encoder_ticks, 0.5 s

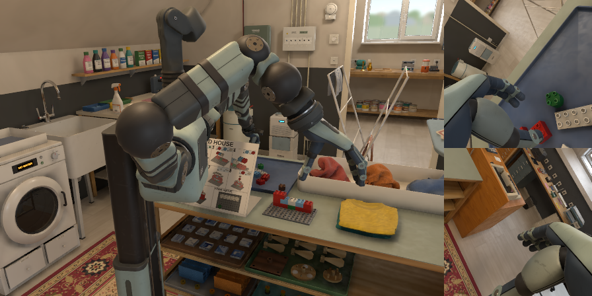R joints 170 59 50 103 84 -20 -53, 435 -355 442, 0 0 -100, 100 0 0, 81, tips 13 -10 103, 18 89 104, 3 90 105, -11 90 102. L joints 138 49 -61 83 -14 0 11, 261 746 124, -2 0 -100, -34 -94 1, 44, tips 12 -10 104, 20 -68 105, 6 -67 105, -8 -34 55. Torso joints 794. Base. Camera 311 -975 701, -12 94 -31, 99 12 -2
3981,2721,2617,3218,3002,1825,1448,81,13,-10,103,18,89,104,3,90,105,-11,90,102,3613,2606,1357,2994,1890,2050,2169,44,12,-10,104,20,-68,105,6,-67,105,-8,-34,55,794,0,0,2048

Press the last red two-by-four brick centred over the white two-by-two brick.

3979,2720,2616,3216,3001,1826,1447,81,13,-10,103,18,89,104,3,90,105,-11,90,102,3597,2830,1321,2732,1816,1974,2114,44,12,-11,104,20,-68,105,6,-67,105,-8,-34,55,794,0,0,2048
